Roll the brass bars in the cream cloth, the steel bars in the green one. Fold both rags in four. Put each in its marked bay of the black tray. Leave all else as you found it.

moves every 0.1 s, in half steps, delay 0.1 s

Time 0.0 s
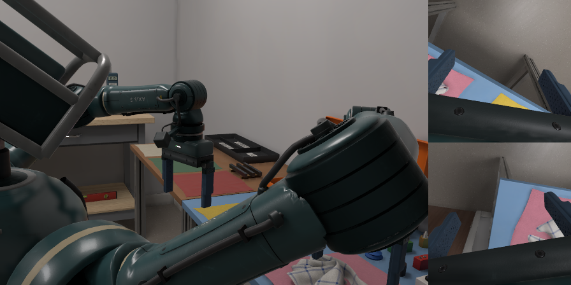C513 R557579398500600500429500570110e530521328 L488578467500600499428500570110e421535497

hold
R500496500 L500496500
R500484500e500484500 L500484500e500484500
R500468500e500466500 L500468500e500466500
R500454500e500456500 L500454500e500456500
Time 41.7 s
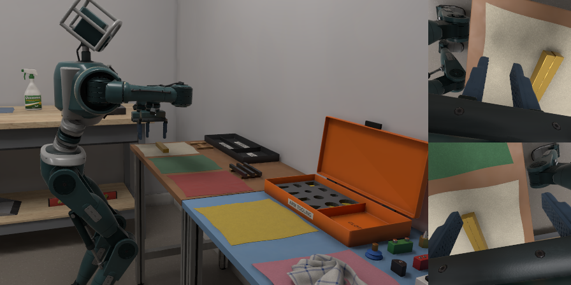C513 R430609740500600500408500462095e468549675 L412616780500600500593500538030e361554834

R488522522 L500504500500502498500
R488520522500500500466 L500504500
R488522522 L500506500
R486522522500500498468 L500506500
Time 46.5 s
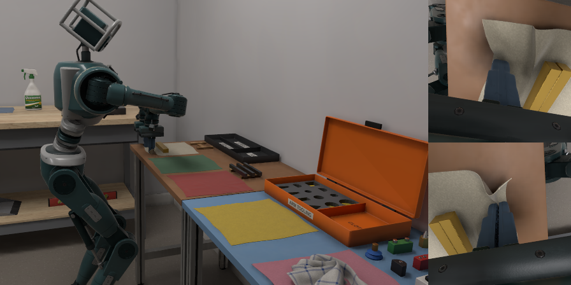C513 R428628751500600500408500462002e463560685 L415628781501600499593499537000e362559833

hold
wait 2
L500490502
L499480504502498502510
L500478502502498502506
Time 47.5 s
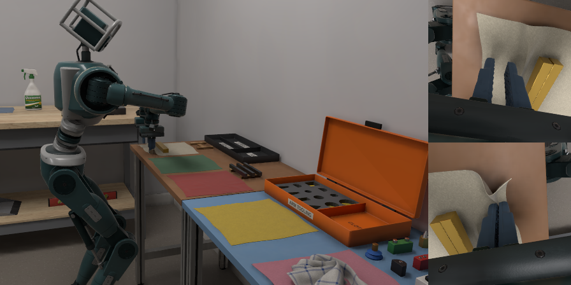C513 R428628751500600500408500462002e463560685 L415623782499600500593501537024e362557833

L498498500500500500518
hold
L500498500
hold
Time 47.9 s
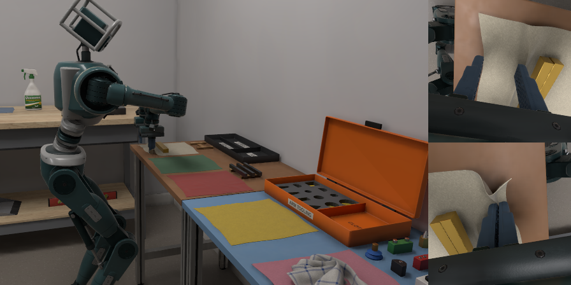C513 R428628751500600500408500462002e463560685 L415622782499600500593500537042e362557833

L500500500
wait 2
L508510501
L513520504500500498500
L510522502
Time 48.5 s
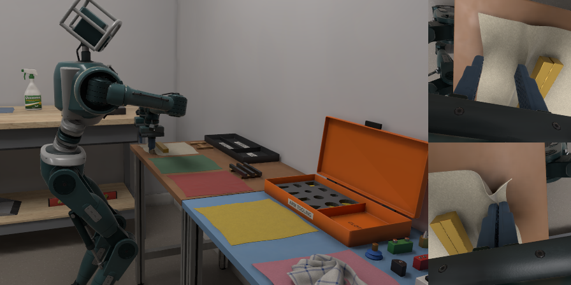C513 R428628751500600500408500462002e463560685 L416624782500600500593500537042e363558833

L504518501
L502512500
hold
hold
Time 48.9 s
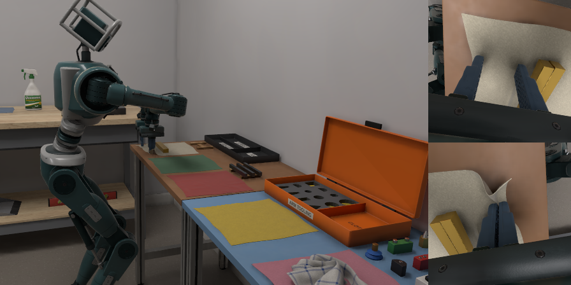C513 R428628751500600500408500462002e463560685 L417627782500600500593500537042e363559832

hold
L500502500
L500504502
L500506502
L500508500
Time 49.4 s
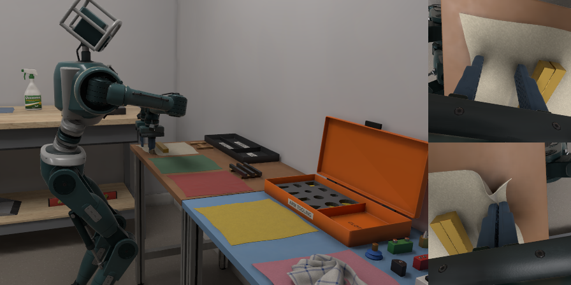C513 R428628751500600500408500462002e463560685 L417628782500600500593500537042e363559832

L500508500
L500508500
L500510500
hold
L500508500
hold
L500506500500500500496
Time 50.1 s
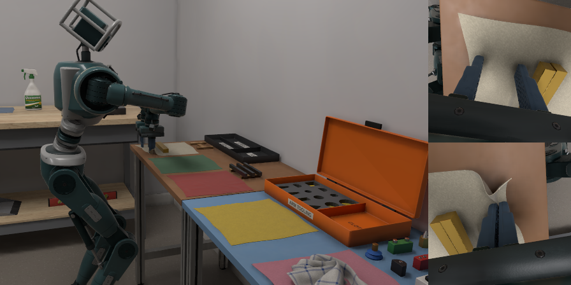C513 R428628751500600500408500462002e463560685 L417628782500600500593500537042e363560832

hold
L502508500
hold
L502508500500500498497
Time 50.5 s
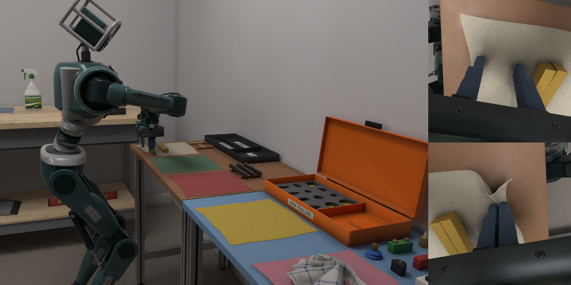C513 R428628751500600500408500462002e463560685 L417628782499600500593501537038e364560832

hold
hold
L500506502
L500506502500500500497
hold
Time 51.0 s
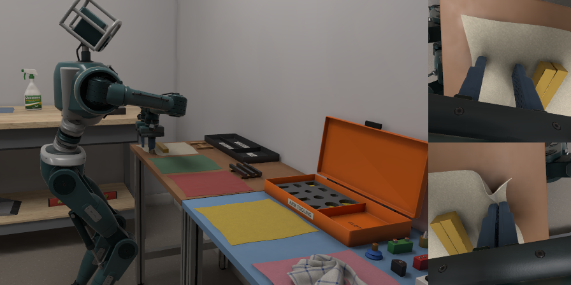C513 R428628751500600500408500462002e463560685 L416628782500600500593500537032e363560832

L502508500
hold
L502508500500500498497
hold
hold
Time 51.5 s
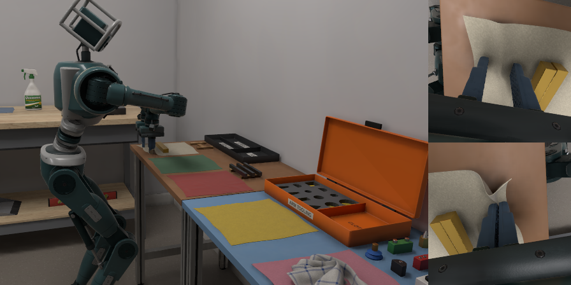C513 R428628751500600500408500462002e463560685 L417628782500600500593500537030e363560832

hold
L500508502500500500497
hold
L502506502
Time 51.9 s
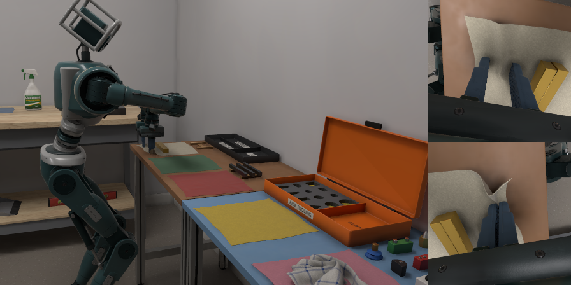C513 R428628751500600500408500462002e463560685 L417628782499600500593501536027e363560832

hold
L502508502502498498497
hold
L500508500500500500500
hold
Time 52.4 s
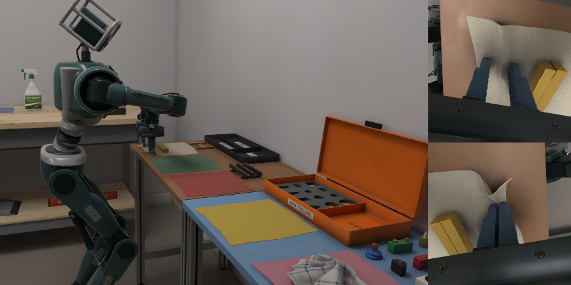C513 R428628751500600500408500462002e463560685 L417628782500600500593500537024e364560832

L500508502500500500497
hold
hold
hold
L502508502500500498497
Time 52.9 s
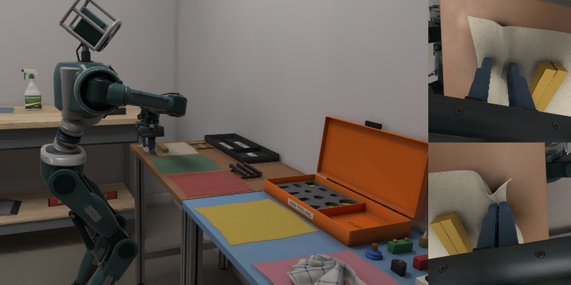C513 R428628751500600500408500462002e463560685 L417628782500600500593500537021e363560832

hold
L500508500
hold
L500508500500500500497
hold
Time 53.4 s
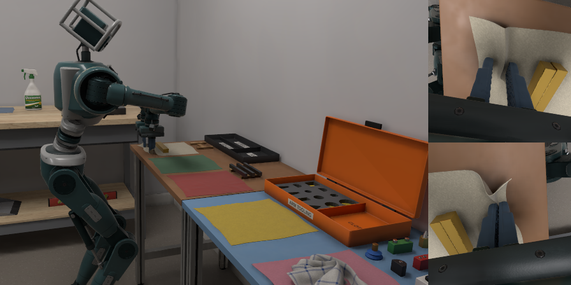C513 R428628751500600500408500462002e463560685 L417628782500600500593500537016e363560832

hold
hold
L500508502500500500497
hold
hold
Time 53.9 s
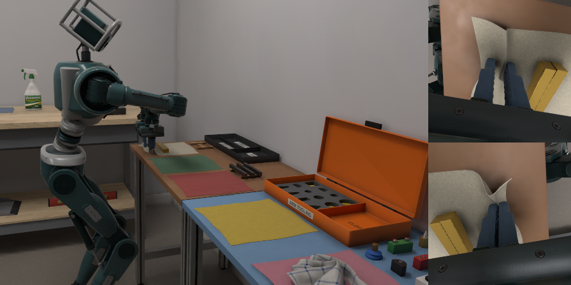C513 R428628751500600500408500462002e463560685 L417628782500600500593500537013e363560832

hold
L500508502500498500497
hold
hold
hold
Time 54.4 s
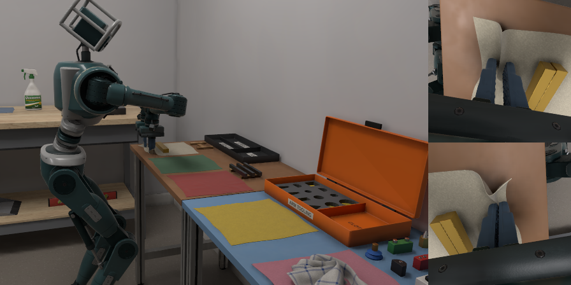C513 R428628751500600500408500462002e463560685 L417628782500600500593500537011e363560832

L500508500500500500497
hold
L500508500500500500503
hold
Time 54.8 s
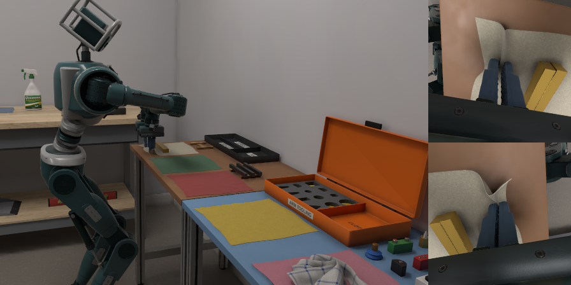C513 R428628751500600500408500462002e463560685 L417628782500600500593500537008e363560832

L500508500500500500497
hold
hold
L498508500500500500505
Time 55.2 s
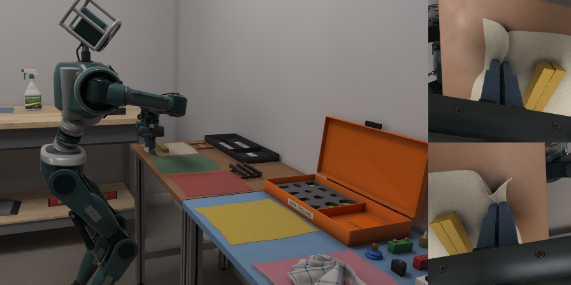C513 R428628751500600500408500462002e463560685 L417628782500600500593500537002e363560832

L498508500500500500504
L498508500500500502497
hold
L498508500500500500504
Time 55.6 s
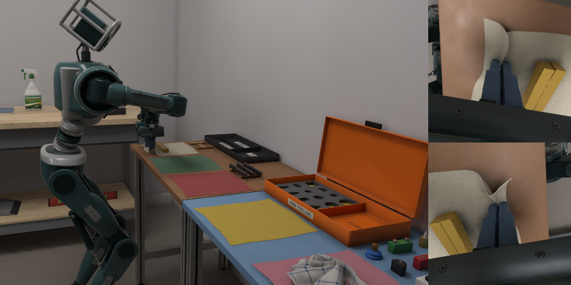C513 R428628751500600500408500462002e463560685 L417628782500600500593500537002e363560832

hold
L498508500500500502495
hold
hold
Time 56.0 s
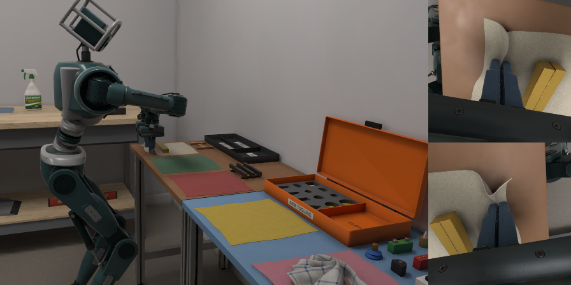C513 R428628751500600500408500462002e463560685 L417628782500600500593500537002e364560832

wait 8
R506492501 L502496502
R510478504 L504484503
R509470506500500502500 L508476503498500502500
R511470506499500504500 L510474504497500504500
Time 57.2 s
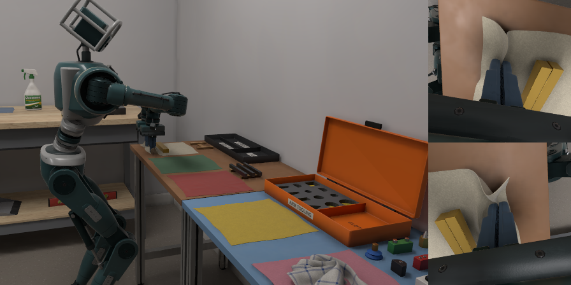C513 R429625751500600500408500462002e463558685 L418626783500600500593500537002e364559832

R515474507497500508500 L513478506497500508500
R519476507494500511500 L515480507496500512500
R521480507494500513500 L517480507496500513500
R521482509496500513500 L517484507493500515500
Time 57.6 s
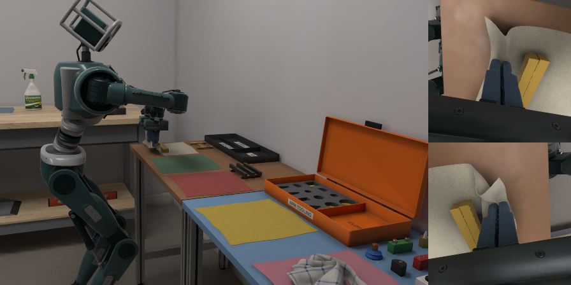C513 R433619753493600497408492462002e464556684 L420621784493600497593508537002e368557832

R523488510493500515500 L519488507493500515500
R525490510493500515500 L521490507493500515500
R523494510493500515500 L521494507493500517500
R523494510493500517500 L519496507493500517500
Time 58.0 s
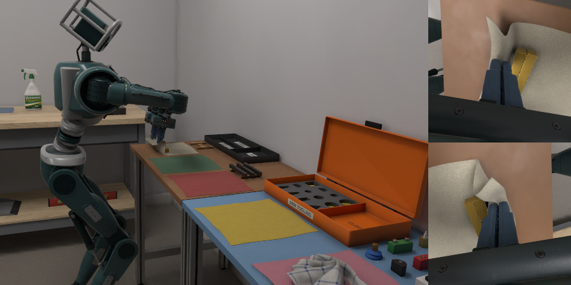C513 R438616755481598492409480463002e463557686 L425618786481598492591521536002e374557830

R521498507493500519500 L515498507493500519500
R517502507493500519500 L513498506493500519500
R515504507493500519500 L513500504493500519500
R515504505491500519500 L513502504493500521500
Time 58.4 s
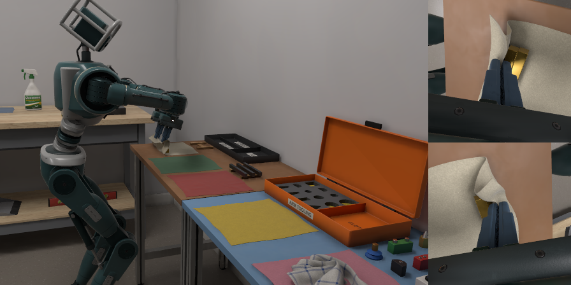C513 R442616757467593486414464464002e461559689 L428618787467593486587536535002e381558827

R515506507491500519500 L512504504491500521500
R515510507491500519500 L511506506491500519500
R513512506491500519500 L511508506493500519500
R513514504493500519500 L510510504493500521500
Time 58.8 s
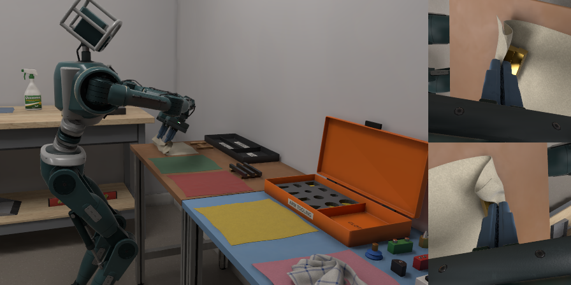C513 R445617758455587481419451467002e457561694 L431619788455587481581549532002e387560824

R512516504493500519500 L508512501493500519500e536498478
R510516504491500519500 L506512503493500517500e534492479
R506510501494500511500 L506508503496500512500e521494485
hold
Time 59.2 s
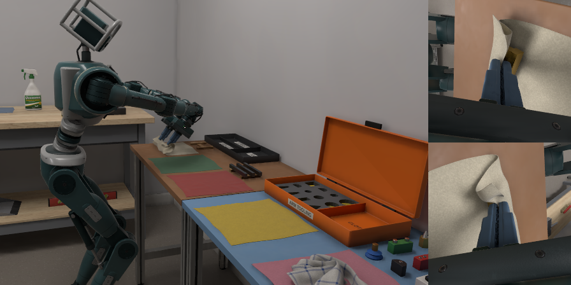C513 R447620759441577476429436471002e446563707 L433621789441577475572564528002e395560818

hold
hold
hold
hold
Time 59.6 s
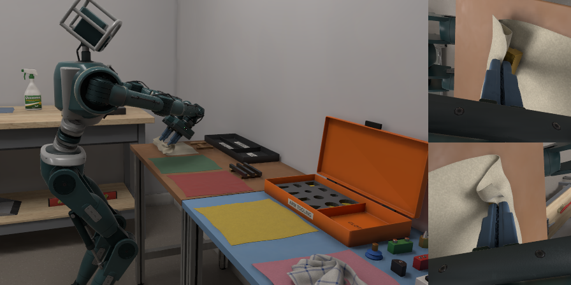C513 R448620759441577476429436471002e446563707 L433621789441577475571564528002e395560818

R504502503500500498500 L506500503
R508504503503500494500 L511498506
R509504506503498492500 L513498506
R510504504503500492500 L513500504e513492492
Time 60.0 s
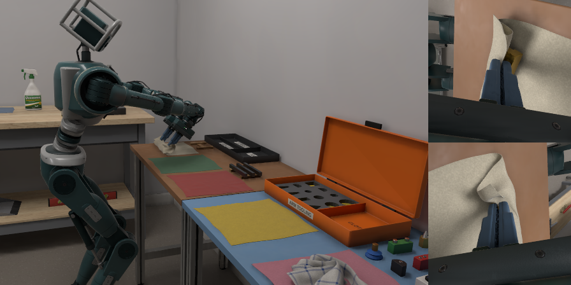C513 R449621759443579476427439470002e446563707 L434621790441577475571564528002e396560817

R504502503 L508500503
hold
L500500500
hold
R500500500500500500513 L500500500500500502513
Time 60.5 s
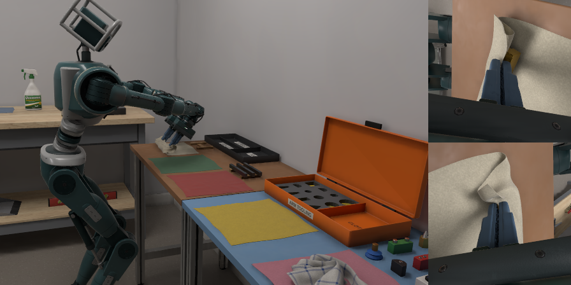C513 R450621760445581477425441469002e447562706 L436621790441577475571564528002e398559816

R502498502 L502500500
R504498503502498498511 L506498501500500498511
R511496506503498492500 L513496504503500492500
R523494508506500487500 L521492507504500487500
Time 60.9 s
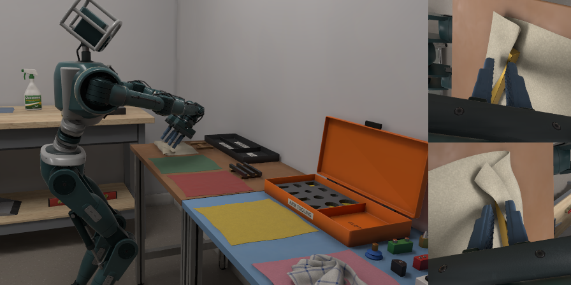C513 R450621760447582478425442468017e447562706 L437621791441577476572563528016e398559816

R527492510507500485500 L525492510507500485500
R527492510507500485506 L527492510507500485506
R523490510507500483500 L525490510507502483500
R521488507507502483504 L521488509507500481505
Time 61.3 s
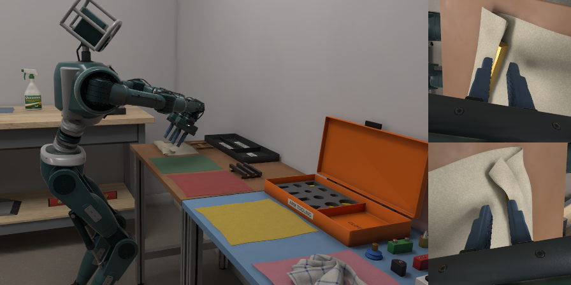C513 R456619763457588482419453465023e450559704 L442619793451585480579553531022e398556817

R517486507507502485500 L519486509507500479500
R517484507507500483505e521478481 L518484511509500479505
R517484505507500483500 L519484509509500479500
R517484505507500483505 L519484509507500479505
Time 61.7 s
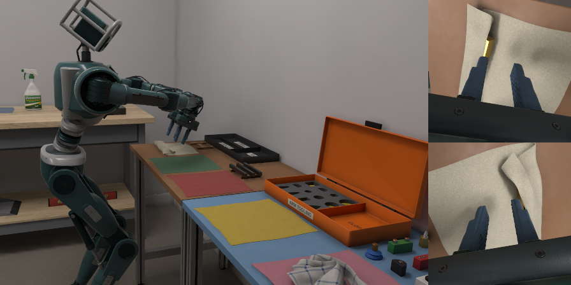C513 R460616764469594487413466464032e455555700 L446616795464592486586538534032e394553820

R517484507507500483500 L519484509507500479500e484482514
R517484507507500483505 L518484511507500481505e488480510
R517486505509500483500 L519484509509500481500
R517486505507500485500 L517486509507500481500
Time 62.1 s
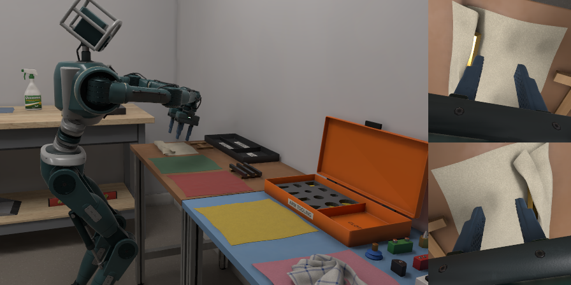C513 R464612766482598492410480462042e458551696 L451612797479597492591522536042e391549823

R512490504504500490500 L509492506504500487500
hold
L502500500
hold
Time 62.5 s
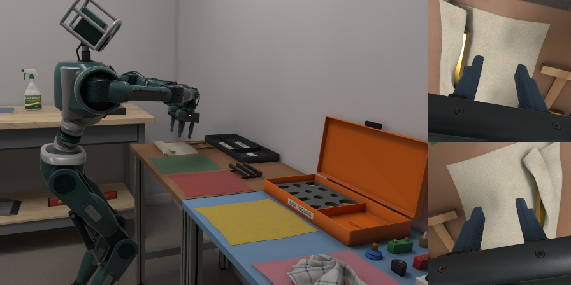C513 R466611766487599495409486462042e459550695 L452611798487599495592514536042e389548824

R494500499500500500486 L496500497500500500486
R473504494503500496500 L476504486503500496500
R450506486504500490475 L456506475504500490472
R438506480504500488500 L446508469504500488500
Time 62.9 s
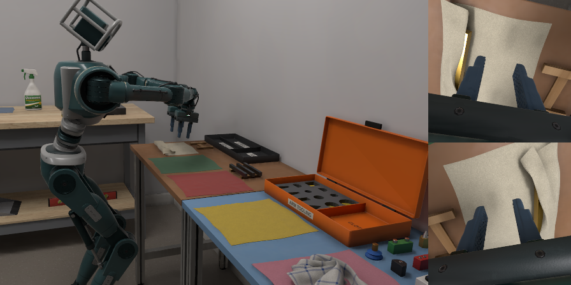C513 R462611765490599496408489462026e461550692 L449611796489599496592512536029e385549826

R438506482506500491479 L448508469504498490476
R442510482504500490500e509494483 L452508472504498490500
R446512483504500490500e505492493 L456510473504500490500
R456514487 L463516478503500494500e478504509
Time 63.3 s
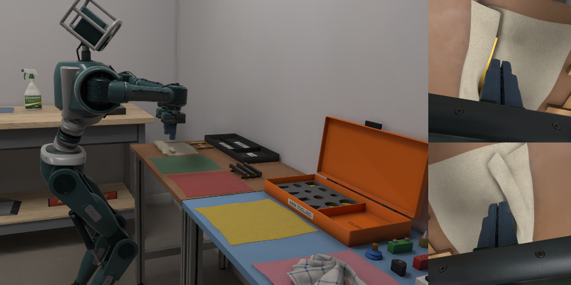C513 R449613761499600499408498461000e463549687 L438613789498600499593502538000e376550830

R467520489 L474522484e489502504
R477524492 L484524489
R487524496 L491524492
R492524497 L494524497
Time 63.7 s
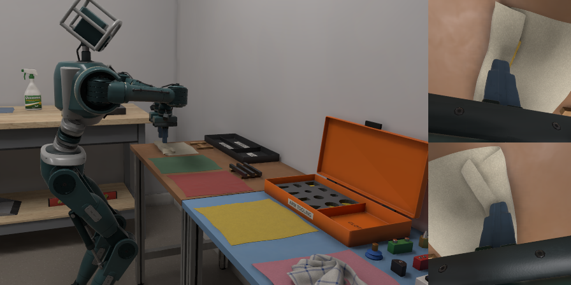C513 R442618759500600500408500461000e463551687 L433618786500600500593500538000e375551831

R496522497500500500500 L498522500
R498514500 L498514500
hold
hold
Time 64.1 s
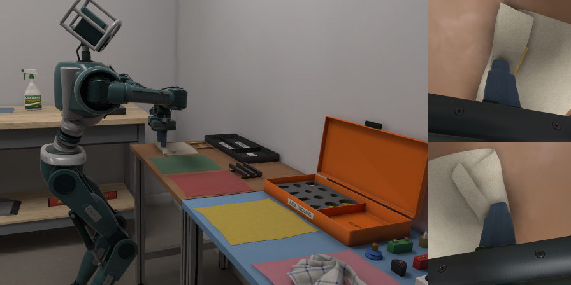C513 R441622758500600500408500461000e463553687 L432622785499600500593501538000e375552830

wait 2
R500502500 L500502500
hold
R500504500 L500502500
L500502500
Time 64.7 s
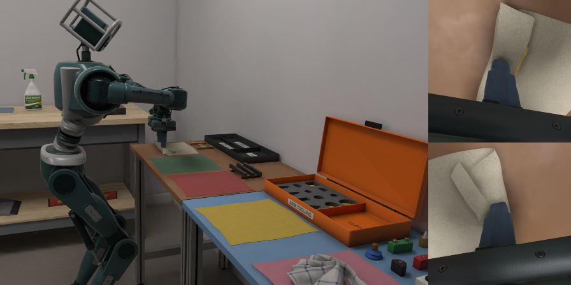C513 R441622758500600500408500461000e463553687 L432622785499600500593501538000e375552830

R500502500 L500504500
R500502500
R500504500 L500502500
R504504501 L504502501
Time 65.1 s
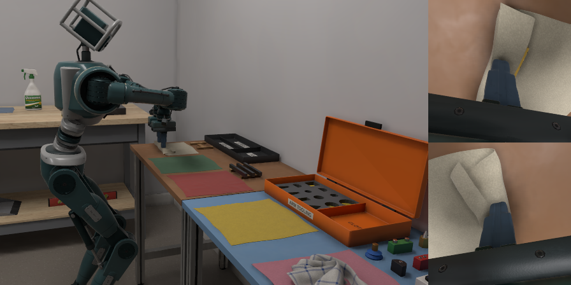C513 R441623758500600500408500461000e463554687 L432622785499600500593501538000e375553830

R508502503 L510502504
R512504504 L512502504
R513504504 L513504504
R515502505 L513504506
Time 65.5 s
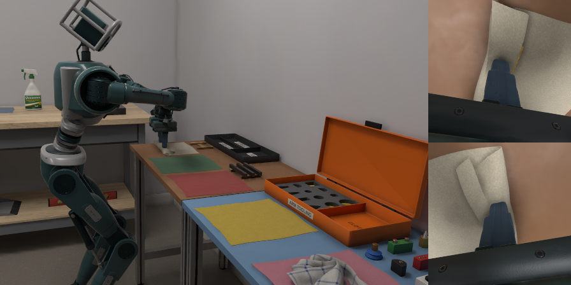C513 R443623759500600500408500461000e463554687 L434623786499600500593501537000e376553830

R515502507 L513502506
R513502506 L513504506
R513502504 L513502506
R515502505 L513502506
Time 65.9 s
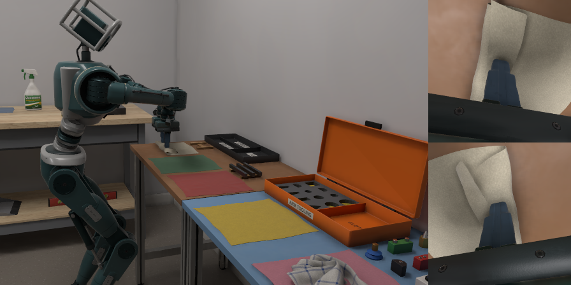C513 R446623760500600500408500461000e462554688 L437623787499600500593501537000e378553829

R513502506 L513502506
R513502506 L513502506
R513502506 L513502506
R513502506 L513502504
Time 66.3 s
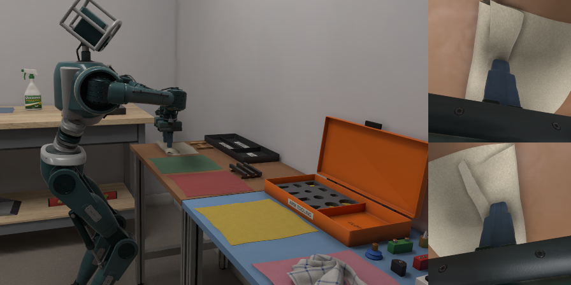C513 R449623762499600500408500461000e462554689 L440623789499600500593501537000e379553829

R515502505 L513502504
R515502505 L513502506
R515502507 L513502506
R511502506 L510502504
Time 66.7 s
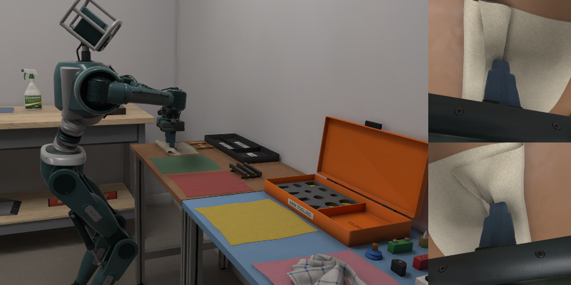C513 R452623763499600500408499461000e462554689 L443623790499600500593501537000e381554828

hold
L502500500
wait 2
R502486498500502498500 L499482504500498500500
R505472495500506498500 L499466508500494498500
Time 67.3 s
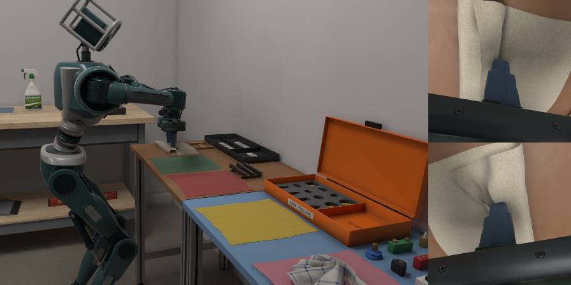C513 R453623763500600500408499462000e462554689 L443623790499600500593501538000e381553828

R507464493500510498500 L500460512500490498500
R510468491500514500510 L500464514500486500510
R517470493500522500509 L503470519500476500509
R522472491500530500510 L505472521500468500513
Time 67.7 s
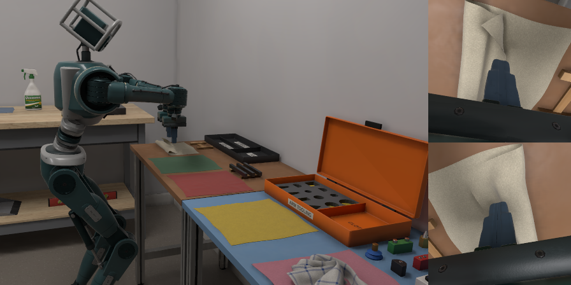C513 R455615761501600500404501471007e464550687 L443615793500600500589500546000e379550829

R524474490500534500500 L504474525500466500500
R524476490500536500505 L506476525500466500518
R524476490500536500500 L506476523500466500500
R524478492500534502504e505482493 L507478521500466500514
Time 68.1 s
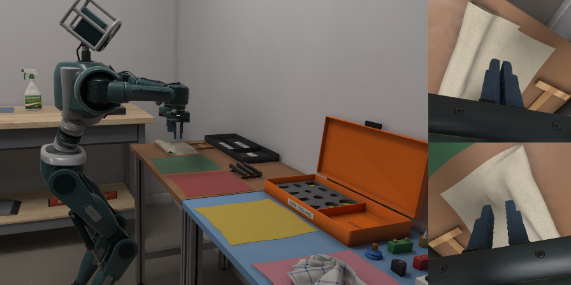C513 R460609759501600500400501497018e465548684 L445609798500600500573500568012e377548830

R523482494500534502500 L507482519500464500500e498488502
R519486497500536500503 L508486515500464500503
R514490502500534500500 L511490510500466500500
R512492504500534500503 L511494506498466500503
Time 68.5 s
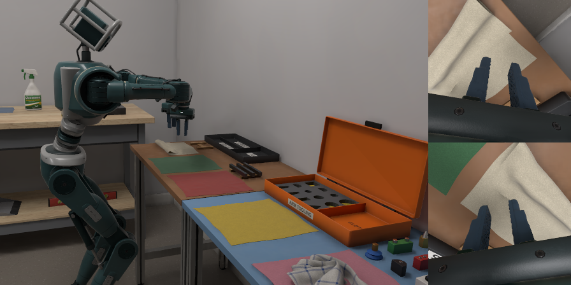C513 R465606758500600500403500524025e466545683 L446605802500600500552500585024e378547830

R512494504500534500500 L511494506498466500500
R512494504500534500500 L510494504500466500503
R510494504500536500500 L512494504500464500500
R510494504500536500505 L512494504500464500503
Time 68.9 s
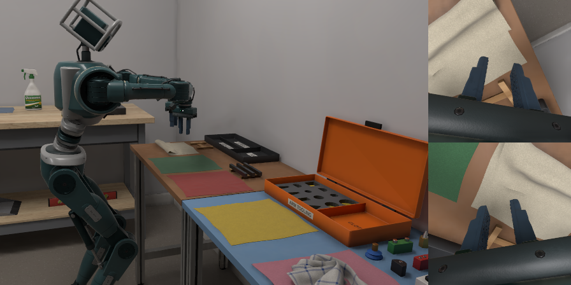C513 R467604759500600500413500549028e465545684 L449604803500600500528500596030e379547829

R511494506500534500500 L510494504500466500500
R511494506500534500503 L510494504500466500503
R512494504500534500500e498500502 L511494506500466500500e509492497
R512494504500536500503e499492504 L511494506500466500500e511490496
